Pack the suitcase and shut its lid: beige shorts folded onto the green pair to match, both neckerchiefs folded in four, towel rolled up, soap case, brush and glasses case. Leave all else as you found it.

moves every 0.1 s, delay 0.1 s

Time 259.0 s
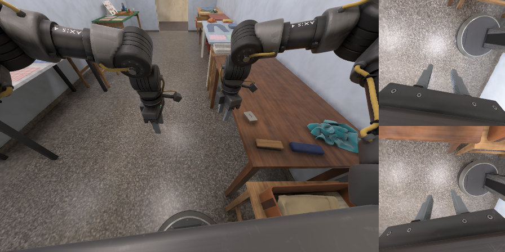C549 R537597351500600500528500404044e589510324 L468597334500600500493500400044e414509311 E494549

hold
hold
R500500500
hold
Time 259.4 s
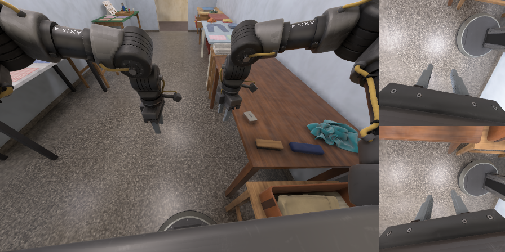C549 R537597351500600500528500404044e589510324 L468597334500600500493500400044e414509311 E494549

hold
hold
B504500500
B511500499
B520500498
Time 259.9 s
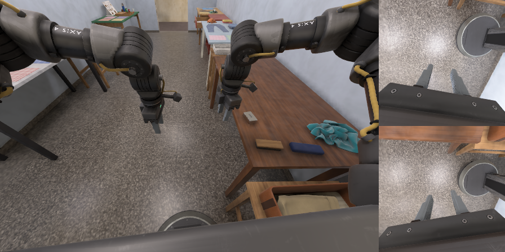C549 R537597352500600500528500404044e589510324 L468597334500600500493500400044e414509311 E494549

B528500496
B536500495
B544500495
B552500494
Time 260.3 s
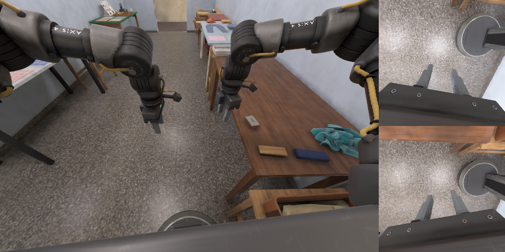C549 R537597352500600500528500404044e589510322 L468597334500600500493500400044e414509309 E494549

B557500493
B562499492
B566499492
B569499493
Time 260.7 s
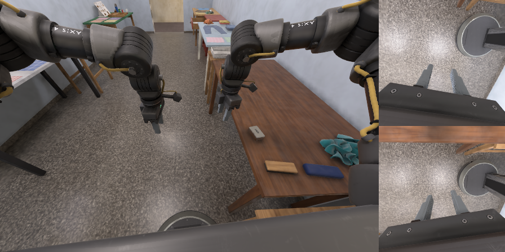C549 R537597351500600500528500404044e589510321 L468597334500600500493500400044e414509307 E494549

B572500494
B574500493
B573500492
B574499491
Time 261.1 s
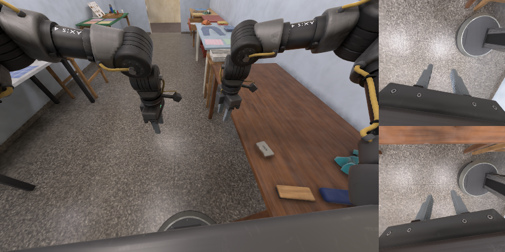C549 R537597351500600500528500404044e589510320 L468597334500600500493500400044e414509307 E494549

B572499492
B567500493
B563500495
B560500493
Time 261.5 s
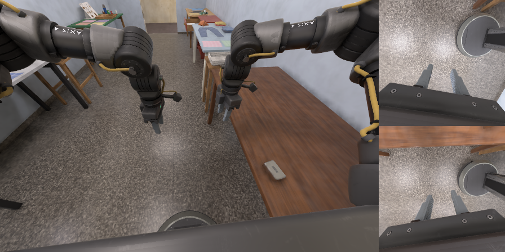C549 R536597351500600500528500404044e589510320 L468597334500600500493500400044e414509307 E494549

B553500493
B547500494
B538500495
B531500496
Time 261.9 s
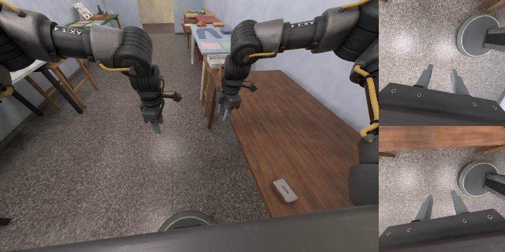C549 R537598351500600500528500404044e589510321 L468597334500600499493500400044e414509308 E494549

B523500498
B514500499
B506500499
B502500497
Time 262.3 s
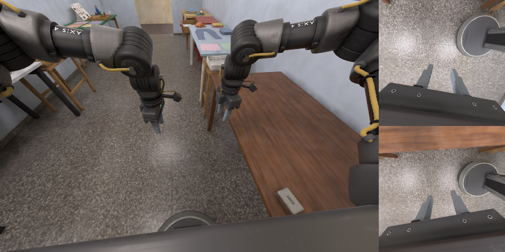C549 R537598351500600500528500404044e589510323 L468597334500600500493500400044e414509310 E494549

B504500492
B507500484
B510500477
B512500470
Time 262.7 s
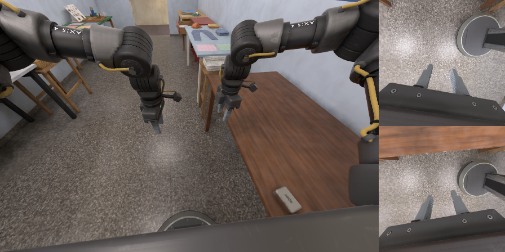C549 R537597352500600500528500404044e588510325 L468597334500600500493500400044e413509310 E494549

R502500500 B515499464
L501499499 B518499458
B520499453
L501500501 B522499448
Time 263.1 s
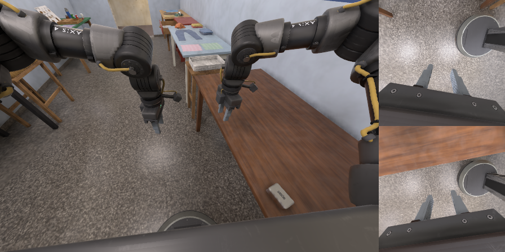C549 R537597352500600500528500404044e587510325 L468597334500600500493500400044e413509309 E494549

L501501501 B525498442
B527498437
R502500500 B529498433
B530498431
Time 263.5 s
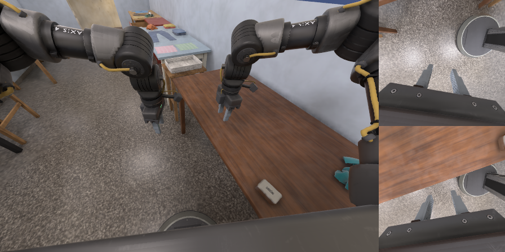C549 R537597351500600500528500404044e587510324 L468597334500600500493500400044e412509308 E494549

B533498424
B534497422
L501500501 B535497419
B536497416
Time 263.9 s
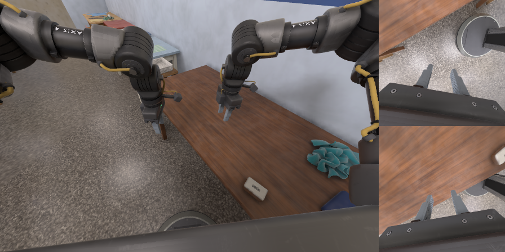C549 R537597351500600500528500404044e587510325 L468597334500600500493500400044e412509306 E494549

B537497415
B537497414
B537497413
R501500499 B537496412
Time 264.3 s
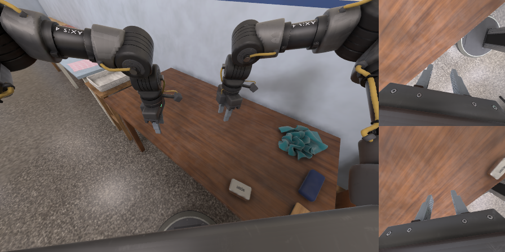C549 R537597351500600500528500404044e586510324 L468597334500600500493500400044e412509306 E494549

L501499499 B538496411
B538496413
B537497417
B537497415
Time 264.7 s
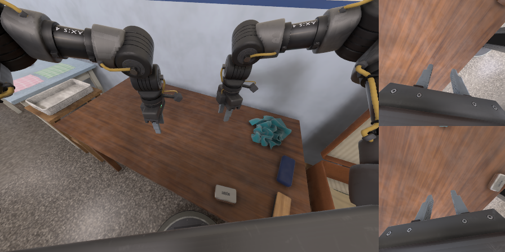C549 R537597351500600500528500404044e586510324 L468597334500600500493500400044e412509306 E494549

B536497417
B535497418
B533497423
B531497427
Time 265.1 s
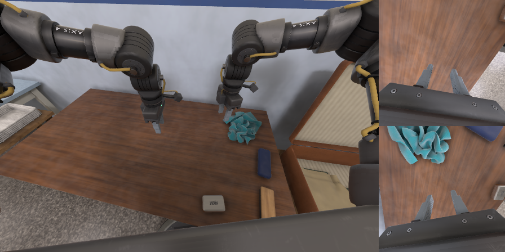C549 R537597351500600500528500404044e587510324 L469597334500600500493500400044e412509307 E494549

R499499499 B530497430
B529497435
B527498440
L500500500 B524498446
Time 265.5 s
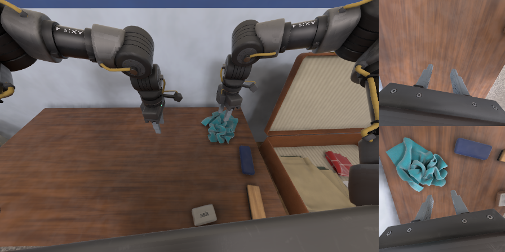C549 R537597351500600500528500404044e587510324 L469597334500600500493500400044e413509308 E494549

B522498448
B520498454
R499499499 B517498459
L499500499 B515498466
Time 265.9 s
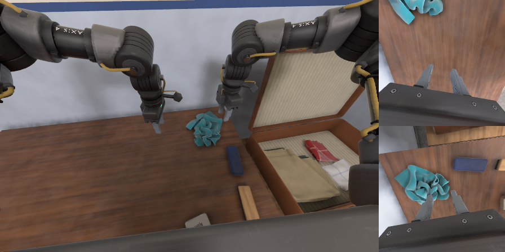C549 R537597351500600500528500404044e588510324 L468597334500600500493500400044e413509309 E494549

B512499472
B509499479
B506499484
R499499499 L499499499 B504499490
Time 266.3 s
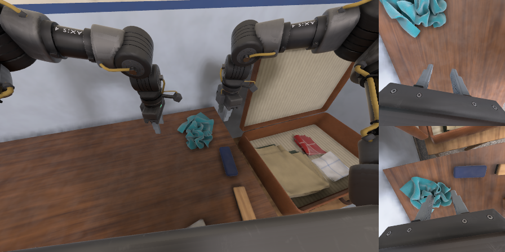C549 R537597351500600500528500404044e589510324 L468597334500600500493500400044e414509310 E494549

hold
hold
hold
hold
